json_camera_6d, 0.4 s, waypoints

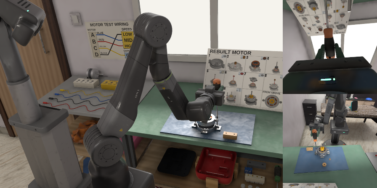R 331 -27 1247, 50 -41 76, -86 -13 49, 33. Base. Camera 813, -13 -88 -45
{"arm": {"position": [0.331, -0.027, 1.247], "rotation": [0.105, 0.904, 0.415, -0.860, -0.128, 0.494], "gripper": 0.033}, "base": [0.000, 0.000, 0.000]}

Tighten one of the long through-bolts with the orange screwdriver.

{"arm": {"position": [0.332, -0.024, 1.248], "rotation": [0.084, 0.902, 0.423, -0.658, -0.268, 0.704], "gripper": 0.023}, "base": [0.000, 0.000, -0.001]}
